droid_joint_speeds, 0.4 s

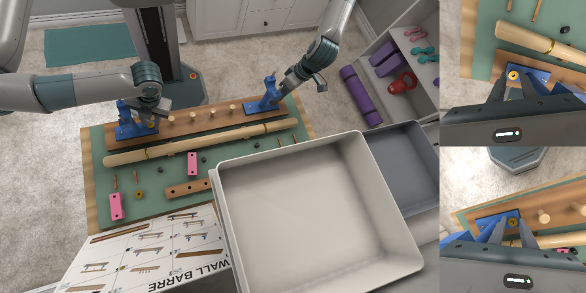R joints 79 22 -92 114 -102 98 116, 499 -79 67, 0 -18 -98, 42 89 -16, 36. L joints 84 75 -98 111 -88 72 -120, 496 432 68, 0 -17 -99, 42 -89 15, 36. Torso joints 651. Base. Camera 838 16 772, -27 18 -95, 25 96 11

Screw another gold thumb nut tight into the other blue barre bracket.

[0.09, -0.01, -0.12, 0.00, 0.05, -0.11, -2.04, 0.72, 0.02, 0.00, -0.03, -0.01, 0.02, -0.03, 1.93, 0.72, 0.001, 0.000, 0.000, 0.000]
